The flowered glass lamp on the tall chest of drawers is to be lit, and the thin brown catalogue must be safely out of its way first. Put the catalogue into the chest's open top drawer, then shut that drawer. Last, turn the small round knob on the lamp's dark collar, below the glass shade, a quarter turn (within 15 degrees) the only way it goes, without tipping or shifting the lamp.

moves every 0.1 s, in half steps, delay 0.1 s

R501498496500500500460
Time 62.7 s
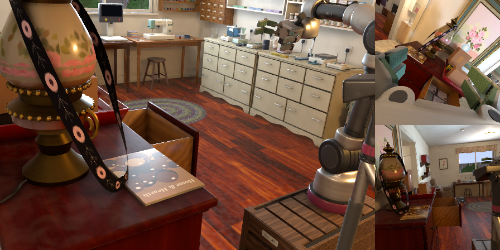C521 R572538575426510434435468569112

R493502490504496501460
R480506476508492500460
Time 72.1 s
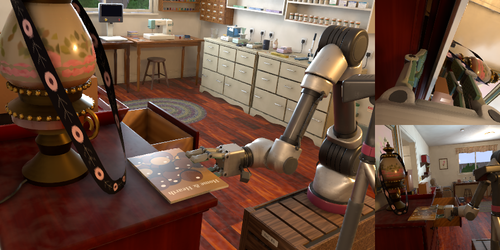C521 R510616471411500454500400500052

hold
R504492501
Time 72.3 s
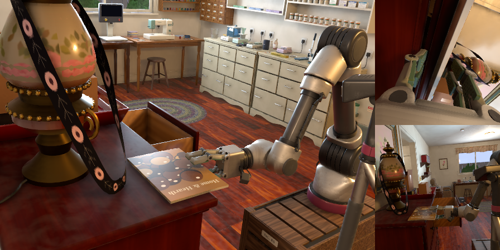C521 R510617471411500454500400500040

R506484502500502500460
R510468507502502499500
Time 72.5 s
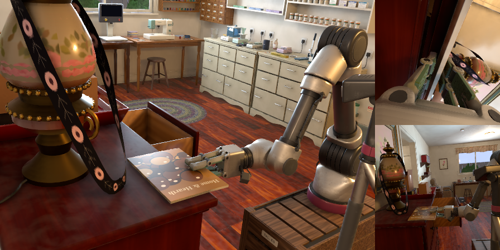C521 R510616471411500455500400500012

R516450517505504495500
R520436533507506490500
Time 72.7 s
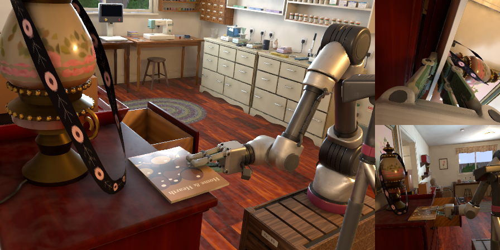C521 R511611473410502456499400498011

R522430548510508486500
R521430564513508483500
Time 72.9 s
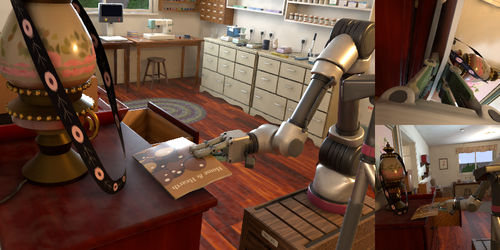C521 R513604478409508459493400495007

R520434576514508479500
R516442584515506477500
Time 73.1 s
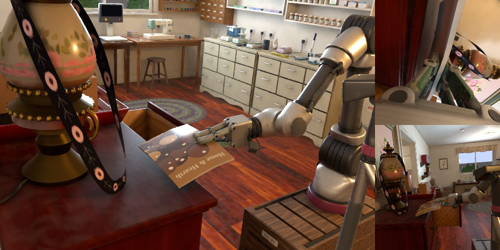C521 R515599484409515461488401491007

R510448588515504477500
R501458592513504477500
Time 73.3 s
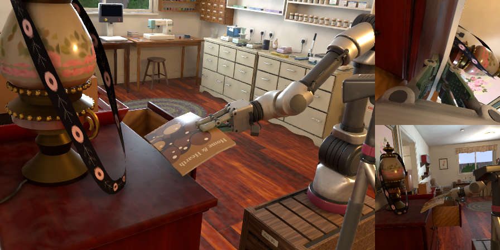C521 R517592496411527464477404485007

R492468593515504477500
R479480596515504477500
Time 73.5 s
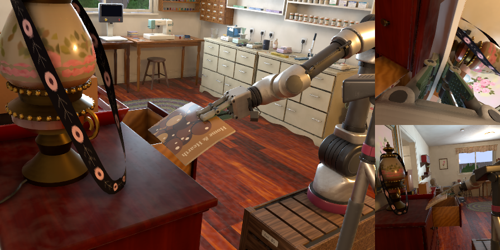C521 R516589505413537466469407480007

R468490599513502477500
R456498602512500479500
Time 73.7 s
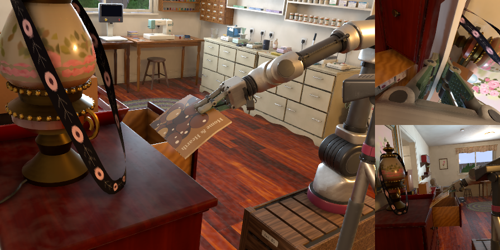C521 R513587516417546469460411475007

R450500602509498482500
R447506599509498484500
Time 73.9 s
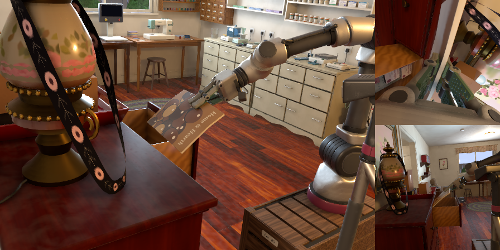C521 R508587526421553469455415472007

R443510596506498487500
R441512591503498490500
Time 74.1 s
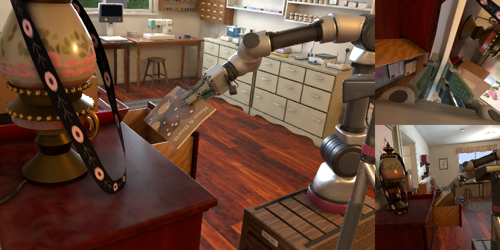C521 R502588537424558469451419469007

R441512589502498494500
R444512588501498496500
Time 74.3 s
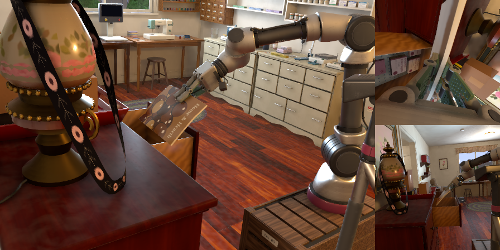C521 R496590546427560468449420468007

R444512588499498496500
R443512590501496498500
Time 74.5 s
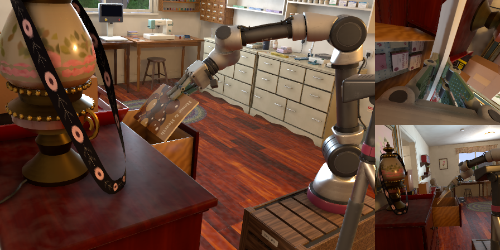C521 R489591556428562467447421467007

R441512589
R444512588500500500500
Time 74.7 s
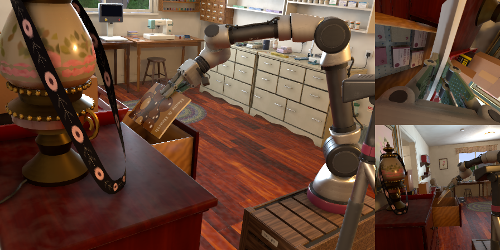C521 R483593566429562466448422466007

R444512586502500501500
R447510585502500501500
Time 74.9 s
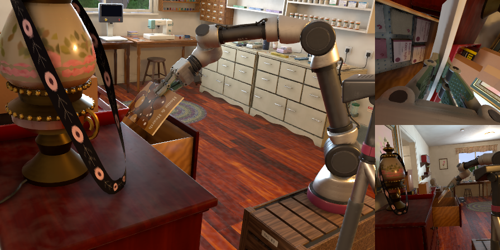C521 R476595575430563466447422466007

R452510580502502501500
R462508568503502503500
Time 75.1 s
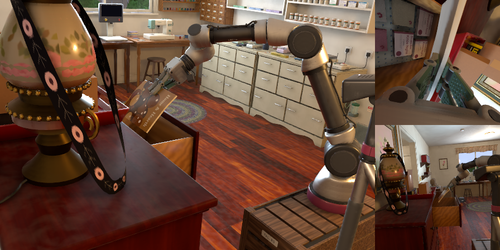C521 R471596584430563467447423465007

R472504548
R484500527
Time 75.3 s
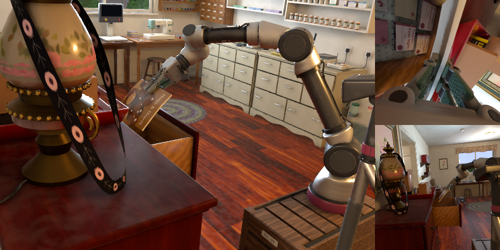C521 R468597589430563468447423464007

R493496509
hold
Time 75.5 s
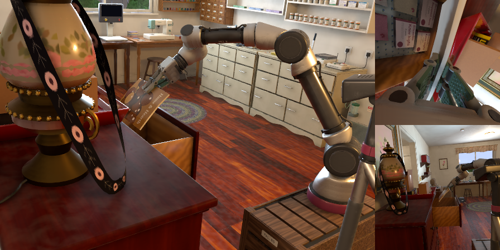C521 R466597591429563468447423465007

R502496499500500500500
hold
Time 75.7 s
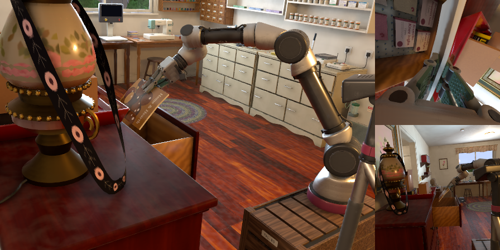C521 R466597591429563468447423465007

hold
R501510496
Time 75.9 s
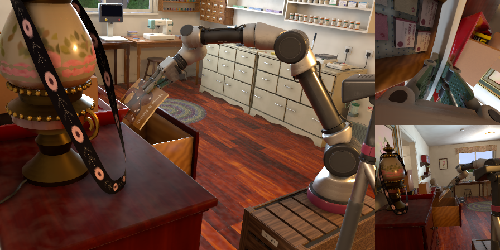C521 R466597591429563468447423465007

R499530496500498500500
R495558495501498496500
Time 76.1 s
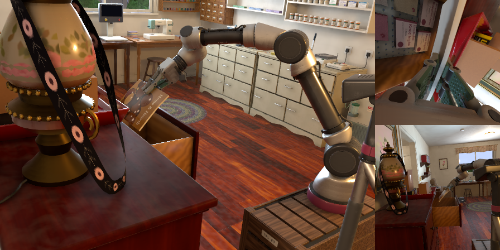C521 R466601591430563468447423464007

R492580491500498494500
R487592488499498496500
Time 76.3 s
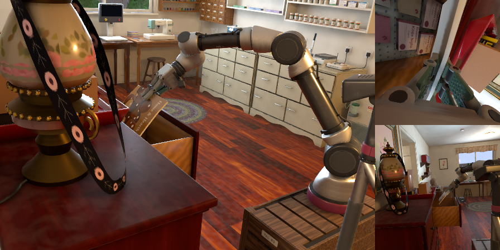C521 R464610590432565467445424464007

R482594484499498496500
R471588477
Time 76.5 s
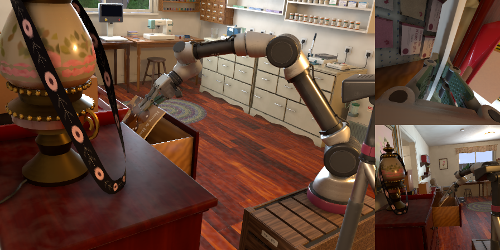C521 R463618589432566467445425464007

R457578467499500502500
R445570459498500508500
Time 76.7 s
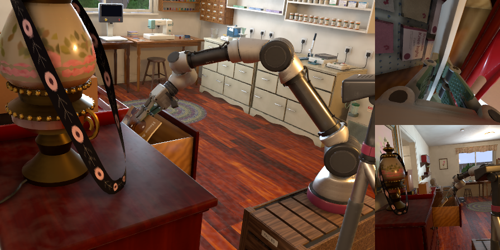C521 R457629586433566466445425464007

R440564456496500507500
R441560458496500507500
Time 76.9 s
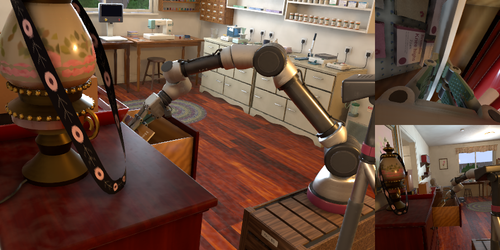C521 R450637581432564465446423465007

R444556461
R458550471499502504500
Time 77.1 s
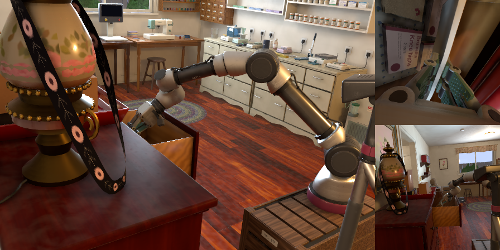C521 R444644577431563465447422465007

R473542480499502502540
R486528490500502500540
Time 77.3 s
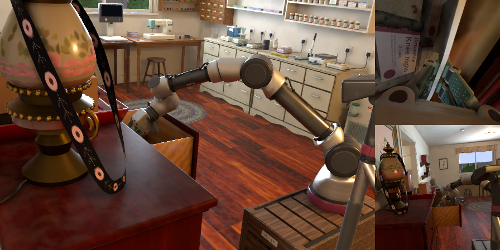C521 R441649575430563465447422466007

R493518494500500500540
R499506496502500499540
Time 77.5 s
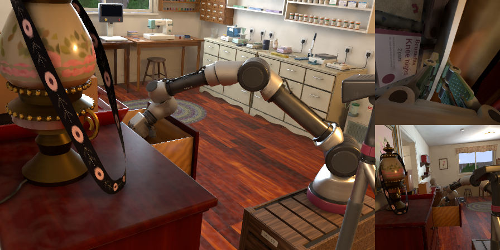C521 R439652574430563465447422465021

R502502499502500499540
R502500499501500498540
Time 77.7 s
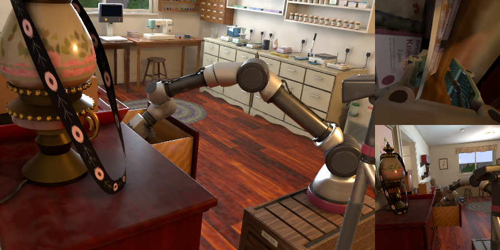C521 R439652574431564466447423465047

R504504501501500496540
R504510501504500495540
